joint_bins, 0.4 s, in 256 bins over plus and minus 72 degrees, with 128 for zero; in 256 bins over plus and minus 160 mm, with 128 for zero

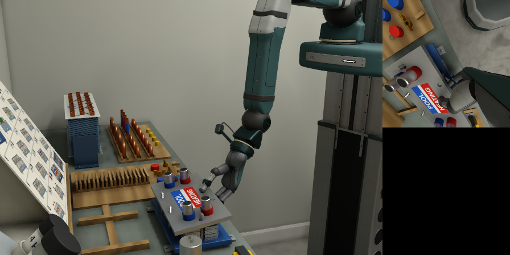R joints -8 73 100 -33 -171, 647 57 71, 97 3 -23, -24 9 -97, 9, tips 17 39 121, 20 63 123, 4 62 125. Torso joints 841. Base. Camera 1247 824 526, -57 -78 -28, -81 59 0

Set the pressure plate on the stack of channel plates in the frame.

126 130 132 122 128 23 128 128 128 128 129 128 128 130 129 128 128 128 128
